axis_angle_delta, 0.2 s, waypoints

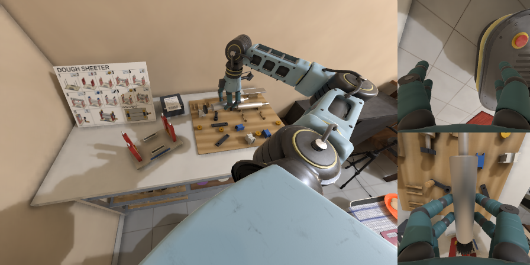R 357 -481 968, 0 -1 -100, -91 43 0, 29, tips 19 -22 130, 19 23 131, -19 24 131, -19 -22 131. L 92 290 374, 0 0 -100, 0 -100 0, 112, tips 19 66 131, 19 -66 131, -19 -66 131, -19 66 131. Base. Head -44 52. Camera 105 -55 1357, 44 -43 -78, -70 -72 0

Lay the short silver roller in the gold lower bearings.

right position: 5.0 11.1 1.1; rotation: 0.35 -0.03 0.93 1.5; gripper: 1.4; thumb: 0.0 2.4 -1.0; index: 0.0 -3.5 -1.8; middle: 0.0 -3.4 -1.7; ring: 0.0 3.4 -1.8
left position: -0.1 0.0 0.0; rotation: -0.66 -0.65 0.36 0.2
base: 0.0 0.0 0.0
head: 0.2 -0.1
